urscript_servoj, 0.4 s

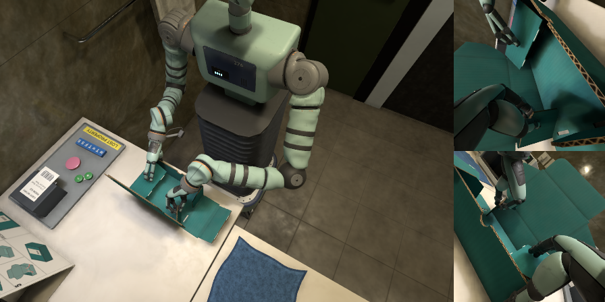R joints 5 13 -21 128 19 -79 36, 435 -130 874, 34 3 -94, 91 25 34, 81, tips 13 -7 104, 18 86 105, 4 88 104. L joints 44 25 -47 103 41 -80 14, 516 30 873, 47 26 -84, -45 89 2, 0, tips 13 -35 104, 17 -44 105, 1 -44 104. Torso joints 264. Base. Camera 656 327 1757, -42 -26 -87, -50 87 -2
servoj([0.0829, 0.2317, -0.3731, 2.2356, 0.3292, -1.3755, 0.6285]) # right
rq_move(0) # right
set_thumb([0.013, -0.007, 0.104]) # right
set_index([0.018, 0.086, 0.105]) # right
set_middle([0.004, 0.088, 0.104]) # right
servoj([0.7717, 0.4449, -0.8258, 1.7985, 0.7226, -1.4000, 0.2493]) # left
rq_move(255) # left
set_thumb([0.013, -0.035, 0.104]) # left
set_index([0.017, -0.044, 0.105]) # left
set_middle([0.001, -0.044, 0.104]) # left
set_torso([0.264])
set_base([0.000, 0.000, 0.0000])

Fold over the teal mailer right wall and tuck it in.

servoj([0.1120, 0.2323, -0.3696, 2.2129, 0.3671, -1.4000, 0.6165]) # right
rq_move(15) # right
set_middle([0.004, 0.079, 0.107]) # right
servoj([0.7729, 0.4453, -0.8280, 1.7809, 0.7248, -1.3890, 0.2410]) # left
set_thumb([0.018, -0.066, 0.086]) # left
set_index([0.016, -0.021, 0.092]) # left
set_middle([0.004, -0.036, 0.100]) # left
set_base([0.000, 0.000, 0.0001])
